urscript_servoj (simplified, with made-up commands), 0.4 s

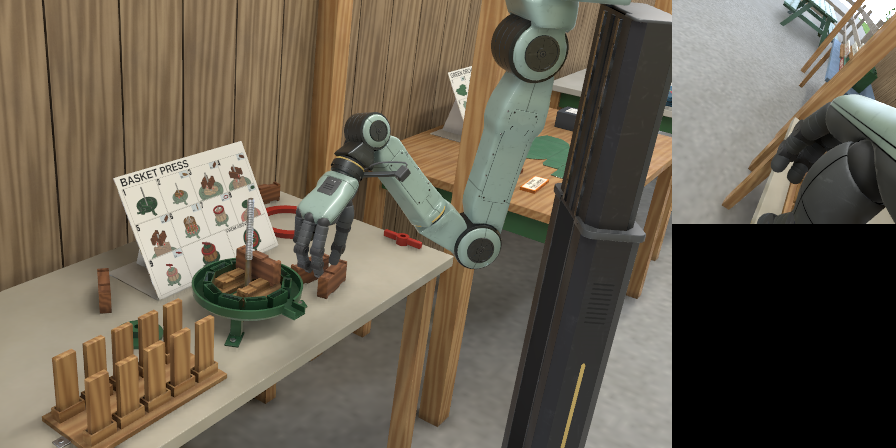R joints -12 1 138 28 -105 -26, 434 187 276, 3 7 -100, 58 81 7, 42, tips 20 26 149, 31 87 151, 8 87 150, -13 49 79. Torso joints 733. Base. Camera 436 1464 930, -1 -91 -41, -100 -2 8
servoj([-0.2055, 0.0224, 2.4125, 0.4897, -1.8403, -0.4591])
rq_move(161)
set_thumb([0.020, 0.026, 0.149])
set_index([0.031, 0.087, 0.151])
set_middle([0.008, 0.087, 0.150])
set_ring([-0.013, 0.049, 0.079])
set_torso([0.733])
set_base([0.000, 0.000, 0.0000])

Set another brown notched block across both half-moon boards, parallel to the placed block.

servoj([-0.2009, 0.0291, 2.3987, 0.4937, -1.8379, -0.4620])
set_thumb([0.020, 0.025, 0.149])
set_ring([-0.014, 0.049, 0.079])
set_base([0.020, 0.000, 0.0051])
